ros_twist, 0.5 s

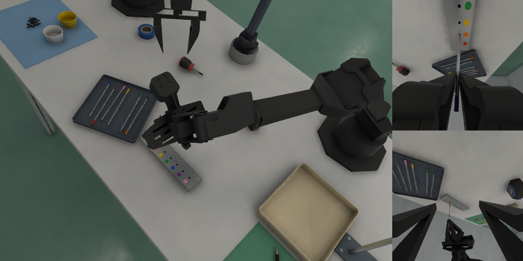R 307 -72 170, 41 40 -82, -70 71 -1, 66. L 493 46 124, -13 -62 -77, 98 -20 0, 3. Camera 785 295 713, -48 -25 -84, -63 77 14

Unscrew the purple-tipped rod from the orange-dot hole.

right_twist: {linear: {x: 0.000, y: 0.000, z: 0.000}, angular: {x: 0.00, y: 0.00, z: 0.00}}
right_gripper: {position: 0.066}
left_twist: {linear: {x: 0.000, y: 0.001, z: 0.000}, angular: {x: 0.02, y: 0.02, z: 1.66}}
left_gripper: {position: 0.000}
